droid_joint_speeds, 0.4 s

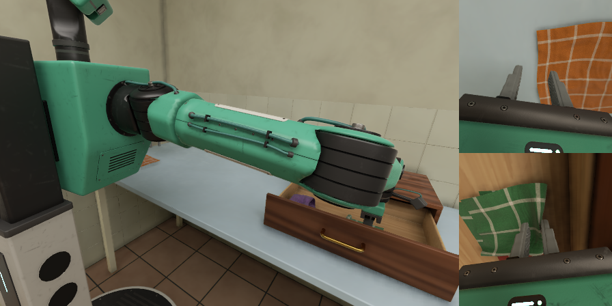R joints 107 104 -120 85 -93 75 -97, 333 -772 58, 0 0 -100, -98 19 0, 18. L joints 86 48 -97 88 88 -79 -76, 646 308 93, 0 0 -100, -89 45 -1, 42. Torso joints 634. Base. Camera -326 -606 462, 87 38 -31, 41 -91 4

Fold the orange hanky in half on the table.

[0.10, 0.07, 0.00, 0.05, -0.06, 0.09, -0.01, 0.75, 0.00, 0.00, 0.00, 0.00, 0.00, 0.00, 0.00, 0.62, 0.001, 0.000, 0.000, 0.000]
